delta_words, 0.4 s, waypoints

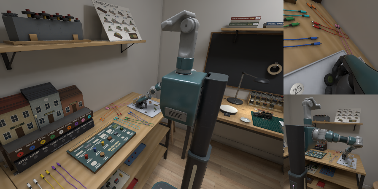R 12 675 1189, 0 100 0, -99 0 16, 24, tips 16 20 106, 16 74 108, 6 43 74, -10 40 66, -21 39 60. Base. Camera 680, 1 40 91, 100 -2 0

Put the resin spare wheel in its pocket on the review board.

R down 4 tipaway 0 close 4t501505500i500495500m500500500l500500500 B500500500
